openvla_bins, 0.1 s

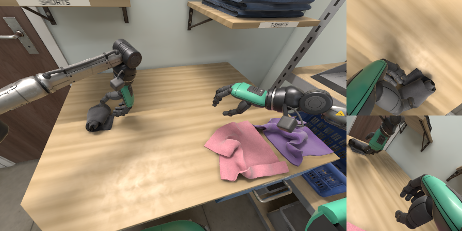R 167 -27 457, -36 39 85, -66 -75 6, 30, tips 15 24 124, 21 70 125, 4 69 125, -13 71 122, -28 72 109. L -237 -25 488, -85 38 36, -52 -56 -64, 40, tips 15 -19 124, 21 -75 125, 4 -74 125, -13 -75 122, -28 -77 109. Base. Head -12 36. Camera 1232, 4 -68 -73

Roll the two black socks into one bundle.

128 128 128 128 128 128 81 128 128 128 128 128 128 128 128 128 128 128 128 128 128 128 127 125 124 129 136 119 126 128 128 128 128 128 128 128 128 128 128 128 128 128 128 128 128 128 128 128 128
